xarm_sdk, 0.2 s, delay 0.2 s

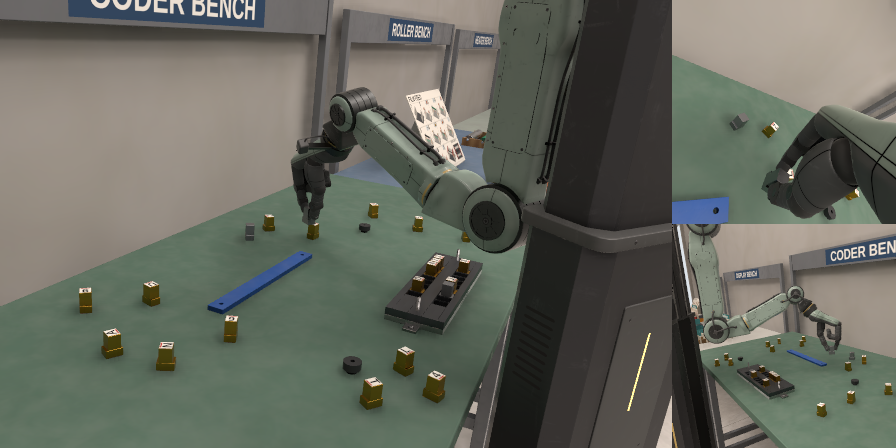R 524 64 952, 5 -11 -99, 100 -1 5, 5, tips 19 38 149, 21 71 150, 8 53 80, -13 51 70. Base. Camera -538 701 1323, 79 -53 -31, -53 -85 9
arm.set_servo_cartesian([524.4, 64.1, 952.0, 176.9, 6.3, 89.1])
arm.set_gripper_position(35)
arm.move_thumb(19.5, 38.0, 148.8)
arm.move_index(21.2, 71.1, 150.5)
arm.move_middle(8.2, 52.7, 80.0)
arm.move_ring(-13.4, 50.6, 70.4)
base.move(0.0, 0.0, 0.0)

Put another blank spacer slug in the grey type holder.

arm.set_servo_cartesian([496.2, -17.4, 951.4, 176.6, 7.1, 95.9])
arm.set_gripper_position(0)
arm.move_thumb(20.3, 40.1, 147.9)
arm.move_index(21.9, 68.6, 149.5)
arm.move_middle(8.2, 52.7, 82.7)
arm.move_ring(-13.4, 49.5, 74.0)
base.move(-0.1, 0.0, 0.0)
